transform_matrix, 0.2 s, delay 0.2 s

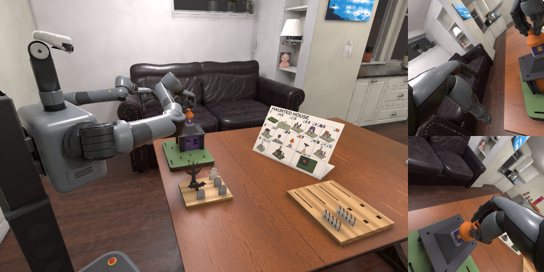R 718 58 268, 11 -5 -99, 99 -2 11, 15, tips 17 32 123, 25 62 125, 6 63 125, -14 43 56. L 628 289 272, 34 0 -94, -94 0 -34, 96, tips 17 13 122, 29 -106 123, 6 -107 125, -18 -107 121. Base. Camera -152 -847 673, 68 61 -42, 67 -74 1
right matrix: 0.030 0.994 0.106 0.718 0.998 -0.025 -0.051 0.058 -0.048 0.107 -0.993 0.268; gripper: 0.015; thumb: 0.017 0.032 0.123; index: 0.025 0.062 0.125; middle: 0.006 0.063 0.125; ring: -0.014 0.043 0.056
left matrix: -0.005 -0.939 0.343 0.628 -1.000 0.005 -0.002 0.289 0.000 -0.343 -0.939 0.272; gripper: 0.096; thumb: 0.017 0.013 0.122; index: 0.029 -0.106 0.123; middle: 0.006 -0.107 0.125; ring: -0.018 -0.107 0.121
base: 0.000 0.000 0.000

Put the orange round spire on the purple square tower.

right matrix: 0.030 0.994 0.104 0.718 0.998 -0.025 -0.051 0.058 -0.048 0.105 -0.993 0.269; gripper: 0.019; thumb: 0.017 0.030 0.123; index: 0.025 0.065 0.125; middle: 0.006 0.066 0.125; ring: -0.013 0.043 0.056
